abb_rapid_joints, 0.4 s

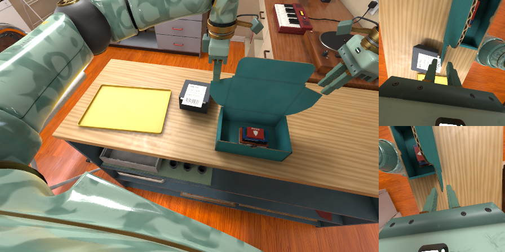R joints 81 21 -48 56 121 -136 -22, 605 -201 1060, -5 21 -98, 98 19 -1, 24. L joints 93 23 -81 79 -131 115 -61, 544 105 1057, 1 -6 -100, -98 -19 0, 24. Torso joints 360. Base. Head 22 56. Camera 125 27 1384, 52 21 -83, 38 -93 0
T_ROB_R: MoveAbsJ [80.9,21.1,-48.4,55.9,120.6,-136.0,-22.2], vmax, fine, tool0;
T_ROB_R: g_MoveTo 23.5;
T_ROB_L: MoveAbsJ [93.5,22.9,-81.3,79.1,-131.0,115.4,-61.3], vmax, fine, tool0;
T_ROB_L: g_MoveTo 24.0;
Set_torso [359.7];
Set_base [0.0,0.0,0.0];
Set_head [22.1,55.7];

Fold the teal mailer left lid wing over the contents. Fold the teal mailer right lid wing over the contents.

T_ROB_R: MoveAbsJ [77.2,20.7,-47.7,57.1,116.0,-132.2,-24.8], vmax, fine, tool0;
T_ROB_R: g_MoveTo 15.5;
T_ROB_L: MoveAbsJ [90.2,22.7,-81.8,79.5,-131.9,112.2,-59.5], vmax, fine, tool0;
T_ROB_L: g_MoveTo 18.2;
